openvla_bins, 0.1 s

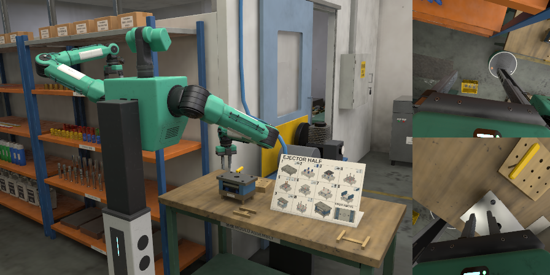R 114 165 2002, 3 98 22, 96 -9 27, 27. L -531 -296 2043, 4 98 21, 82 9 -57, 110. Base. Camera 773, -4 -98 -22

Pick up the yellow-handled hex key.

134 126 137 128 141 131 62 128 128 128 128 128 128 255 128 128 128
